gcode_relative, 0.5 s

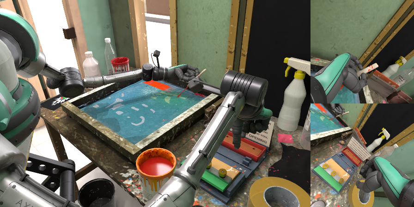R 599 -164 196, -1 1 -100, 78 62 0, 18, tips 15 23 124, 15 70 126, 6 43 74, -10 40 66, -22 39 59. L 710 305 142, 56 -79 -26, -83 -55 -9, 4, tips 19 -33 107, 18 -59 108, 7 -45 62, -10 -43 56, -22 -42 51. Base. Camera 277 -567 597, 22 83 -51, 95 -30 -7

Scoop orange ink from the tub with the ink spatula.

T2 G91 G1 X-27.2 Y51.2 Z0.2 A0.0 B0.0 C0.0 S0.0
